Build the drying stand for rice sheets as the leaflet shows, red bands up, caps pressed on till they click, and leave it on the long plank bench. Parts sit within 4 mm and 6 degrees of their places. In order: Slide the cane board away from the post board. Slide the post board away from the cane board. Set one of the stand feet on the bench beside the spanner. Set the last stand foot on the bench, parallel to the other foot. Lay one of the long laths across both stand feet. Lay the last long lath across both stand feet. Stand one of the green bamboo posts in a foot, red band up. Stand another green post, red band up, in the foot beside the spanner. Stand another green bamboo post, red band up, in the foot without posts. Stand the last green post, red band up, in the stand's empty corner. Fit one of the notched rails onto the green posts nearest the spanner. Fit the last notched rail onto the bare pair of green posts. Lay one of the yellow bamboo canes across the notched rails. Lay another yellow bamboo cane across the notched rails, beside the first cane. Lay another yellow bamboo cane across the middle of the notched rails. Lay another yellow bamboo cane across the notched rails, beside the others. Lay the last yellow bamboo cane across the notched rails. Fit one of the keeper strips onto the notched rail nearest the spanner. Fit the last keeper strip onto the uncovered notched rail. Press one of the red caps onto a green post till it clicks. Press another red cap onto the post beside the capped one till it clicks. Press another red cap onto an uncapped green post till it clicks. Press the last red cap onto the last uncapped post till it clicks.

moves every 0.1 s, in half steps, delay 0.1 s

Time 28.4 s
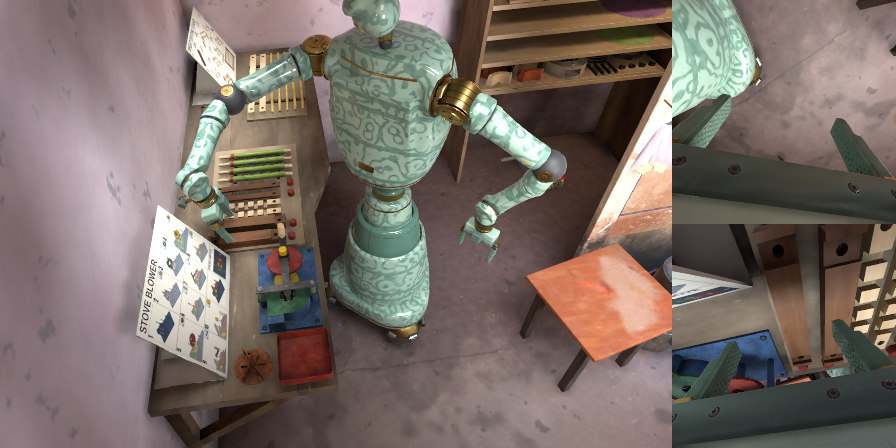C547 R404780507531595504488500599100e410704570 L606849532491600498576505436110e638729510

hold
hold
hold
hold
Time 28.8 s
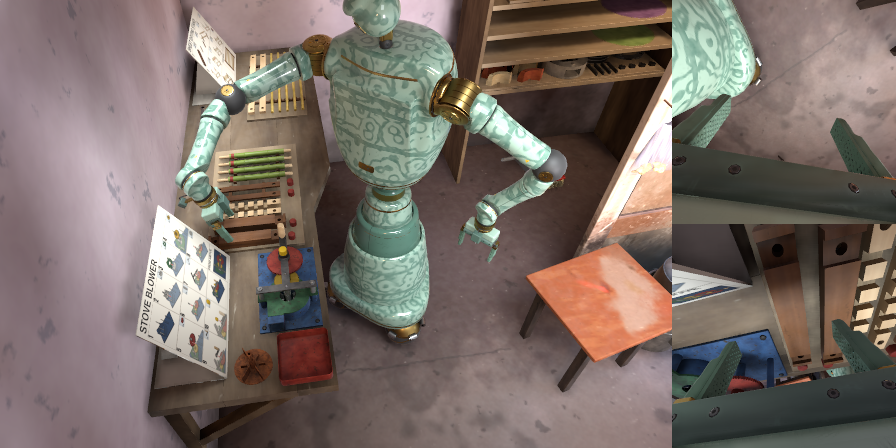C547 R404780508531595504488500599100e410704570 L606849532491600498576506436110e638729511

hold
hold
R515514507500500500460
R532530515
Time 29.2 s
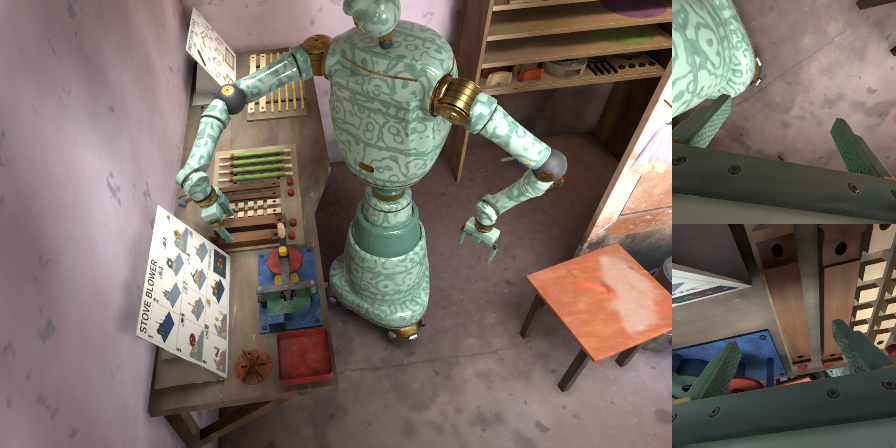C547 R404780508531595504488500599100e410704570 L606849532491600498576506436110e638729511

R538542518
R534548516500502500500
R521548509
R510546504
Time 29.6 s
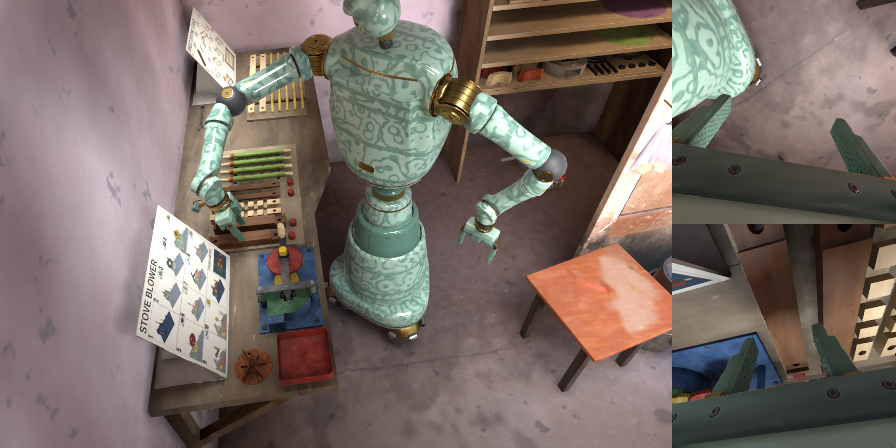C547 R412790511531595504489500599060e409708574 L606849532491600498576506436110e638729511

R504542501
R500536500
R500520500
hold
